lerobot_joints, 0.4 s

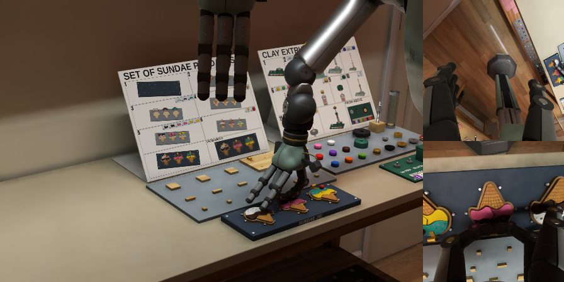R joints 42 87 -91 114 -40 -18 67, 291 -439 25, 7 6 -100, 76 64 9, 0, tips 0 -8 127, 23 97 134, 0 6 129, -23 99 132. L joints 152 32 -127 114 -72 47 -108, 448 186 508, 0 0 -100, 0 -100 0, 126, tips 0 76 145, 23 -74 147, 0 -74 147, -23 -74 147. Torso joints 812. Base. Camera 434 1120 765, 3 -93 -36, -100 -4 4
{"right_j1.pos": 41.9, "right_j2.pos": 86.8, "right_j3.pos": -90.7, "right_j4.pos": 114.0, "right_j5.pos": -39.5, "right_j6.pos": -18.1, "right_j7.pos": 67.2, "right_grip.pos": 0, "right_thumb_x.pos": 0.0, "right_thumb_y.pos": -8.4, "right_thumb_z.pos": 127.1, "right_index_x.pos": 23.0, "right_index_y.pos": 96.5, "right_index_z.pos": 134.5, "right_middle_x.pos": 0.0, "right_middle_y.pos": 5.8, "right_middle_z.pos": 129.1, "right_ring_x.pos": -23.0, "right_ring_y.pos": 99.4, "right_ring_z.pos": 132.1, "left_j1.pos": 152.5, "left_j2.pos": 31.7, "left_j3.pos": -126.8, "left_j4.pos": 113.8, "left_j5.pos": -71.6, "left_j6.pos": 46.8, "left_j7.pos": -107.5, "left_grip.pos": 100, "left_thumb_x.pos": 0.0, "left_thumb_y.pos": 75.7, "left_thumb_z.pos": 144.9, "left_index_x.pos": 23.0, "left_index_y.pos": -74.0, "left_index_z.pos": 146.6, "left_middle_x.pos": 0.0, "left_middle_y.pos": -74.0, "left_middle_z.pos": 146.6, "left_ring_x.pos": -23.0, "left_ring_y.pos": -74.0, "left_ring_z.pos": 146.6, "t1.pos": 811.8, "forward.pos": 0.0, "left.pos": 0.0, "turn_left.pos": 0.0}

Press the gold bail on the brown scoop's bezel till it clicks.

{"right_j1.pos": 40.5, "right_j2.pos": 84.3, "right_j3.pos": -91.5, "right_j4.pos": 110.6, "right_j5.pos": -37.4, "right_j6.pos": -17.7, "right_j7.pos": 66.0, "right_grip.pos": 0, "right_thumb_x.pos": 0.0, "right_thumb_y.pos": -8.1, "right_thumb_z.pos": 128.5, "right_index_x.pos": 23.0, "right_index_y.pos": 99.6, "right_index_z.pos": 131.8, "right_middle_x.pos": 0.0, "right_middle_y.pos": 3.4, "right_middle_z.pos": 129.4, "right_ring_x.pos": -23.0, "right_ring_y.pos": 99.7, "right_ring_z.pos": 132.1, "left_j1.pos": 152.1, "left_j2.pos": 31.0, "left_j3.pos": -126.9, "left_j4.pos": 112.9, "left_j5.pos": -71.6, "left_j6.pos": 47.1, "left_j7.pos": -107.8, "left_grip.pos": 100, "left_thumb_x.pos": 0.0, "left_thumb_y.pos": 75.7, "left_thumb_z.pos": 144.9, "left_index_x.pos": 23.0, "left_index_y.pos": -74.0, "left_index_z.pos": 146.6, "left_middle_x.pos": 0.0, "left_middle_y.pos": -74.0, "left_middle_z.pos": 146.6, "left_ring_x.pos": -23.0, "left_ring_y.pos": -74.0, "left_ring_z.pos": 146.6, "t1.pos": 810.5, "forward.pos": 0.0, "left.pos": 0.0, "turn_left.pos": 0.0}
